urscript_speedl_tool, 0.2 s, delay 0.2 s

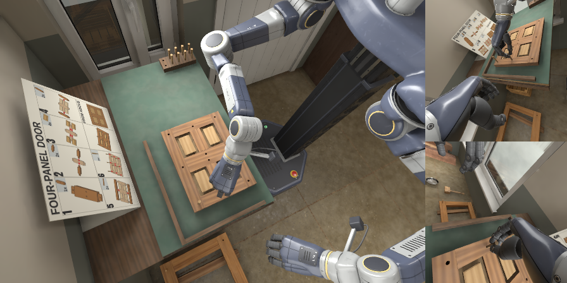R 104 737 153, 2 100 0, -39 1 -92, 0, tips 15 42 125, 24 56 126, 6 56 125, -9 41 61, -20 39 55. L 257 682 -23, 0 100 0, 94 0 -34, 45, tips 14 -17 125, 21 -78 126, 4 -77 126, -13 -78 122, -28 -80 109. Base. Camera 825, 7 92 39, 100 -8 0

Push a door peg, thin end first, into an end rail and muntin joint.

speedl(in_tool([0.000, 0.000, 0.000, 0.00, 0.00, 0.00]), a=5) # right
rq_move(234) # right
set_thumb([0.002, -0.019, 0.001]) # right
set_index([0.001, 0.012, 0.001]) # right
set_middle([0.000, 0.017, 0.003]) # right
set_ring([0.000, 0.000, 0.000]) # right
set_little([0.000, 0.000, 0.000]) # right
speedl(in_tool([0.000, 0.000, 0.000, 0.00, 0.00, 0.00]), a=5) # left
rq_move(136) # left
set_thumb([0.000, 0.000, 0.000]) # left
set_index([0.000, 0.000, 0.000]) # left
set_middle([0.000, 0.000, 0.000]) # left
set_ring([0.000, 0.000, 0.000]) # left
set_little([0.000, 0.000, 0.000]) # left
set_base([0.000, 0.000, 0.00])
